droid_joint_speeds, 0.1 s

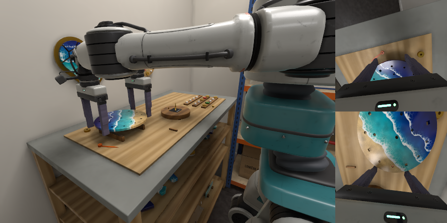R joints 89 -3 -94 42 -88 87 -35, 585 -11 67, 0 -1 -100, 99 -17 0, 101. L joints 87 20 -89 49 87 -89 -70, 621 205 67, 0 1 -100, 99 -16 0, 99. Torso joints 373. Base. Camera 105 556 334, 47 -81 -35, -87 -49 -2

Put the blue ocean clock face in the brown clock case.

[0.17, 0.59, 0.05, 0.96, 0.05, 0.12, 0.54, 0.23, 0.12, -0.12, 0.07, 0.18, 0.02, -0.16, 0.13, 0.23, 0.001, 0.000, 0.000, 0.00]
